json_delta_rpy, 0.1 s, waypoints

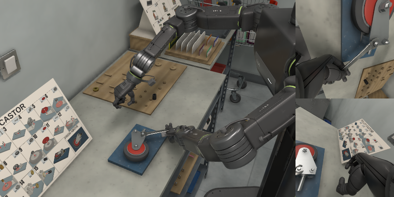R 625 -83 142, 0 0 -100, 90 43 0, 15, tips 14 20 91, 14 59 91, 5 36 62, -9 34 56, -18 33 50. L 447 -44 66, 21 -98 1, 0 1 100, 0, tips 13 -48 101, 20 -42 104, 4 -34 100, -9 -36 47, -18 -35 43. Base. Camera 580 904 938, -4 -79 -61, -100 5 0

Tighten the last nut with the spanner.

{"right": {"position": {"x": 0.6, "y": -0.4, "z": -0.5}, "rotation": {"roll": 0.0, "pitch": 0.3, "yaw": -0.3}, "grip": 0.20, "thumb": {"thumb_x": -0.8, "thumb_y": 0.2, "thumb_z": -0.2}, "index": {"index_x": 0.0, "index_y": 0.1, "index_z": 0.0}, "middle": {"middle_x": 0.0, "middle_y": 0.4, "middle_z": -0.9}, "ring": {"ring_x": 0.0, "ring_y": 0.0, "ring_z": -0.1}, "little": {"little_x": 0.2, "little_y": 0.0, "little_z": 0.0}}, "left": {"position": {"x": 2.7, "y": -5.0, "z": -1.7}, "rotation": {"roll": 0.0, "pitch": 0.1, "yaw": 4.0}, "thumb": {"thumb_x": 6.5, "thumb_y": -21.6, "thumb_z": -13.9}, "index": {"index_x": -3.0, "index_y": 10.0, "index_z": -5.0}, "middle": {"middle_x": -0.9, "middle_y": 8.1, "middle_z": -5.7}, "ring": {"ring_x": 0.0, "ring_y": 0.2, "ring_z": 0.2}, "little": {"little_x": 0.3, "little_y": 0.0, "little_z": 0.1}}, "base": {"forward": -0.1, "left": -0.2, "turn_left": 0.0}}
